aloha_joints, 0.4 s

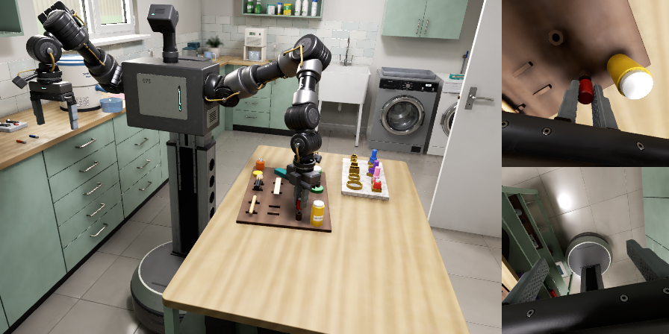R joints 132 -1 -127 67 -75 53 151, 585 -92 323, 0 0 -100, 0 -100 0, 110. L joints -25 124 -18 105 -38 18 81, 362 615 75, 0 0 -100, 58 81 0, 19. Torso joints 727. Base. Camera 1441 753 665, -88 -25 -40, -29 96 3
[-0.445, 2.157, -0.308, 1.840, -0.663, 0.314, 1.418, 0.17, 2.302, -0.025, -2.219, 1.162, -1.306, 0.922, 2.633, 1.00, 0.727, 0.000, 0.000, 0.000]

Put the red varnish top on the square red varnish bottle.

[-0.206, 2.186, -0.485, 1.839, -0.736, 0.407, 1.504, 0.00, 2.302, -0.026, -2.217, 1.162, -1.306, 0.921, 2.635, 1.00, 0.728, 0.000, 0.000, 0.000]
